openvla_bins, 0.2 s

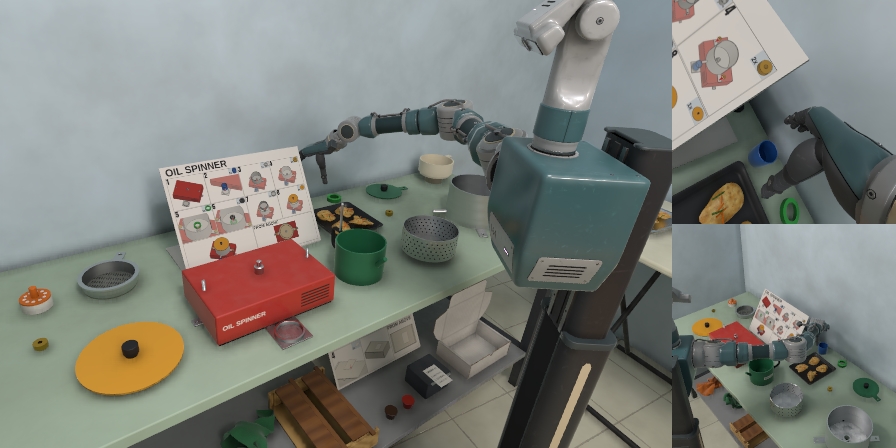R -90 -163 1509, -19 81 55, -92 -35 20, 96, tips 15 -12 123, 21 106 124, 4 106 125, -13 107 122, -28 104 102. Base. Camera 1488, 6 -88 -46

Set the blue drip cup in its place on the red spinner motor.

111 133 148 130 133 135 255 128 128 128 128 128 128 128 128 128 128 128 128 128 128 128 128 128 128
